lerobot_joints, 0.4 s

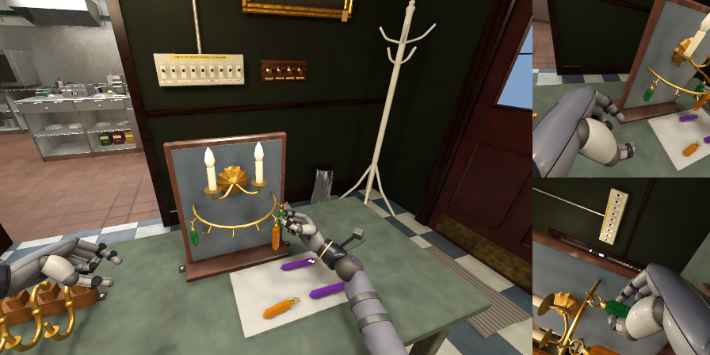R joints 29 8 -5 70 116 -43 8, 678 -104 186, 10 92 37, 99 -11 0, 9, tips 16 29 125, 15 61 125, 6 44 64, -10 43 57, -22 41 52. L joints 15 38 21 127 72 -88 52, 470 262 242, 13 -75 -64, -98 -17 0, 20, tips 15 -22 125, 15 -72 125, 6 -44 74, -10 -40 66, -21 -39 60. Torso joints 610. Base. Camera 142 -8 592, 89 -8 -45, -9 -100 0
{"right_j1.pos": 28.9, "right_j2.pos": 8.4, "right_j3.pos": -4.7, "right_j4.pos": 70.2, "right_j5.pos": 115.8, "right_j6.pos": -42.7, "right_j7.pos": 7.7, "right_grip.pos": 10, "right_thumb_x.pos": 15.7, "right_thumb_y.pos": 28.5, "right_thumb_z.pos": 124.5, "right_index_x.pos": 15.4, "right_index_y.pos": 61.3, "right_index_z.pos": 125.4, "right_middle_x.pos": 6.4, "right_middle_y.pos": 44.3, "right_middle_z.pos": 63.7, "right_ring_x.pos": -10.4, "right_ring_y.pos": 42.6, "right_ring_z.pos": 57.0, "right_little_x.pos": -21.5, "right_little_y.pos": 40.9, "right_little_z.pos": 51.9, "left_j1.pos": 15.0, "left_j2.pos": 37.9, "left_j3.pos": 20.6, "left_j4.pos": 127.1, "left_j5.pos": 71.6, "left_j6.pos": -87.6, "left_j7.pos": 51.7, "left_grip.pos": 21, "left_thumb_x.pos": 14.8, "left_thumb_y.pos": -22.2, "left_thumb_z.pos": 124.6, "left_index_x.pos": 15.3, "left_index_y.pos": -71.7, "left_index_z.pos": 125.5, "left_middle_x.pos": 6.1, "left_middle_y.pos": -43.6, "left_middle_z.pos": 73.9, "left_ring_x.pos": -9.6, "left_ring_y.pos": -40.1, "left_ring_z.pos": 66.2, "left_little_x.pos": -20.9, "left_little_y.pos": -38.7, "left_little_z.pos": 59.7, "t1.pos": 610.5, "forward.pos": 0.0, "left.pos": 0.0, "turn_left.pos": 0.0}

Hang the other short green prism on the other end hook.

{"right_j1.pos": 28.7, "right_j2.pos": 8.5, "right_j3.pos": -4.6, "right_j4.pos": 70.1, "right_j5.pos": 115.9, "right_j6.pos": -42.9, "right_j7.pos": 7.5, "right_grip.pos": 0, "right_thumb_x.pos": 15.7, "right_thumb_y.pos": 32.5, "right_thumb_z.pos": 123.5, "right_index_x.pos": 15.4, "right_index_y.pos": 58.3, "right_index_z.pos": 124.4, "right_middle_x.pos": 6.3, "right_middle_y.pos": 44.8, "right_middle_z.pos": 63.0, "right_ring_x.pos": -10.5, "right_ring_y.pos": 42.7, "right_ring_z.pos": 56.8, "right_little_x.pos": -21.6, "right_little_y.pos": 41.8, "right_little_z.pos": 51.4, "left_j1.pos": 15.0, "left_j2.pos": 37.9, "left_j3.pos": 20.6, "left_j4.pos": 127.1, "left_j5.pos": 71.6, "left_j6.pos": -87.6, "left_j7.pos": 51.7, "left_grip.pos": 21, "left_thumb_x.pos": 15.0, "left_thumb_y.pos": -22.2, "left_thumb_z.pos": 124.6, "left_index_x.pos": 15.2, "left_index_y.pos": -71.2, "left_index_z.pos": 125.5, "left_middle_x.pos": 6.0, "left_middle_y.pos": -43.7, "left_middle_z.pos": 74.1, "left_ring_x.pos": -9.7, "left_ring_y.pos": -40.2, "left_ring_z.pos": 66.2, "left_little_x.pos": -20.6, "left_little_y.pos": -38.6, "left_little_z.pos": 59.8, "t1.pos": 610.5, "forward.pos": 0.0, "left.pos": 0.0, "turn_left.pos": 0.0}
